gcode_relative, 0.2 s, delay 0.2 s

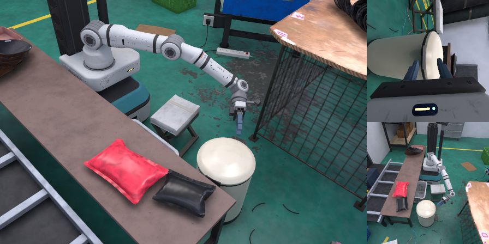R 854 175 387, 60 -72 -35, 16 -31 94, 46. Camera 1297 -762 1403, -45 55 -70, 73 68 6

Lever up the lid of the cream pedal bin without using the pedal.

G91 G1 X6.2 Y-7.8 Z2.3 A0.9 B0.3 C-0.5 S45.9
